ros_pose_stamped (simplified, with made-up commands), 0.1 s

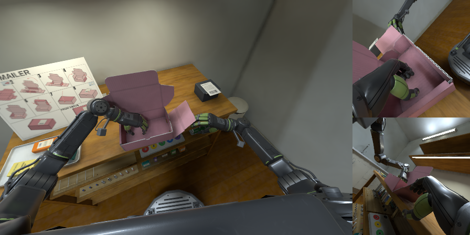R 426 -153 834, 14 82 -55, 9 54 84, 60, tips 15 9 124, 21 84 125, 4 84 125, -12 85 122, -28 87 109. L 449 143 818, 1 0 -100, -4 100 0, 38, tips 15 -19 125, 21 -73 126, 4 -72 125, -12 -72 121, -27 -74 109. Base. Head -7 52. Camera 97 -10 1361, 62 -7 -78, -12 -99 0
right_pose: {position: {x: 0.4257, y: -0.1531, z: 0.8340}, orientation: {x: 0.072, y: 0.877, z: 0.474, w: 0.042}}
right_gripper: {position: 0.0604}
right_thumb: {thumb_x: 0.0147, thumb_y: 0.0089, thumb_z: 0.1240}
right_index: {index_x: 0.0208, index_y: 0.0841, index_z: 0.1251}
right_middle: {middle_x: 0.0040, middle_y: 0.0845, middle_z: 0.1251}
right_ring: {ring_x: -0.0124, ring_y: 0.0849, ring_z: 0.1216}
right_little: {little_x: -0.0279, little_y: 0.0866, little_z: 0.1095}
left_pose: {position: {x: 0.4494, y: 0.1426, z: 0.8179}, orientation: {x: -0.022, y: 1.000, z: -0.002, w: 0.007}}
left_gripper: {position: 0.0382}
left_thumb: {thumb_x: 0.0153, thumb_y: -0.0190, thumb_z: 0.1246}
left_index: {index_x: 0.0212, index_y: -0.0727, index_z: 0.1256}
left_middle: {middle_x: 0.0043, middle_y: -0.0716, middle_z: 0.1251}
left_ring: {ring_x: -0.0122, ring_y: -0.0715, ring_z: 0.1211}
left_little: {little_x: -0.0274, little_y: -0.0735, little_z: 0.1094}
base: {forward: 0.0000, left: 0.0000, turn_left: 0.000}
head: {pan: -0.120, tilt: 0.900}

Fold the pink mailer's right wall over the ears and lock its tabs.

right_pose: {position: {x: 0.4302, y: -0.1524, z: 0.8335}, orientation: {x: 0.060, y: 0.877, z: 0.475, w: 0.036}}
right_gripper: {position: 0.0596}
right_thumb: {thumb_x: 0.0147, thumb_y: 0.0098, thumb_z: 0.1240}
right_index: {index_x: 0.0209, index_y: 0.0838, index_z: 0.1251}
right_middle: {middle_x: 0.0040, middle_y: 0.0839, middle_z: 0.1250}
right_ring: {ring_x: -0.0124, ring_y: 0.0847, ring_z: 0.1216}
right_little: {little_x: -0.0279, little_y: 0.0867, little_z: 0.1094}
left_pose: {position: {x: 0.4478, y: 0.1440, z: 0.8121}, orientation: {x: -0.022, y: 1.000, z: -0.002, w: 0.007}}
left_gripper: {position: 0.0347}
left_thumb: {thumb_x: 0.0145, thumb_y: -0.0220, thumb_z: 0.1246}
left_index: {index_x: 0.0211, index_y: -0.0717, index_z: 0.1256}
left_middle: {middle_x: 0.0043, middle_y: -0.0718, middle_z: 0.1252}
left_ring: {ring_x: -0.0122, ring_y: -0.0717, ring_z: 0.1212}
left_little: {little_x: -0.0270, little_y: -0.0733, little_z: 0.1094}
base: {forward: 0.0000, left: 0.0001, turn_left: 0.000}
